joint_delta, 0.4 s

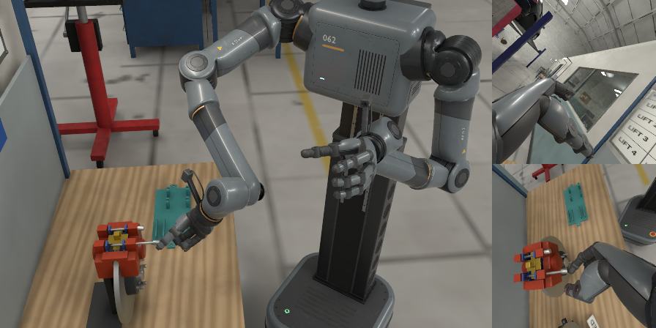R joints 69 36 -90 82 54 -90 -105, 649 -195 267, 74 -44 -50, -65 -28 -71, 10, tips 17 28 123, 25 65 125, 6 44 75, -13 40 66. L joints -1 14 -23 129 -47 -37 127, 557 139 586, 81 -58 4, -55 -79 -27, 96, tips 17 13 122, 29 -106 123, 6 -107 125, -18 -107 121. Torso joints 812. Camera 1219 426 1121, -66 -45 -60, -56 83 0

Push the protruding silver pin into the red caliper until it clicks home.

R501510499462498527462500t500499500i500500500m500500500r500500499 L503498498498499498499500
